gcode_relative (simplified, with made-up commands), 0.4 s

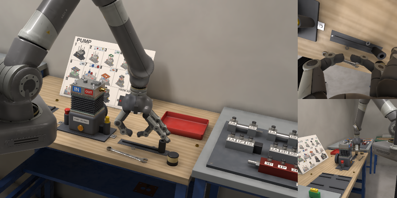R 506 59 840, 0 0 -100, 84 -54 0, 16, tips 0 -21 158, 30 125 157, 0 18 160, -30 125 157. Base. Camera -183 -1186 1596, 47 79 -39, 88 -47 9

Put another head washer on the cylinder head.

G91 G1 X-0.2 Y0.1 Z-19.6 A0.0 B0.0 C0.0 S15.7
